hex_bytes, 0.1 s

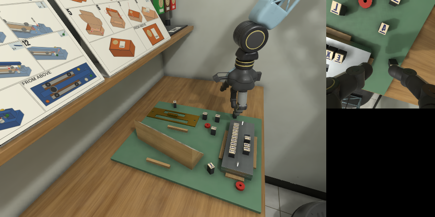R 264 419 595, 1 100 5, 8 -5 100, 25, tips 0 -26 176, 30 125 157, 0 23 178, -30 125 157. Camera 511, -4 56 83, 100 8 0

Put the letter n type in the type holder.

7D485C82A7F97F7810D55800800800800800800800800800800800800
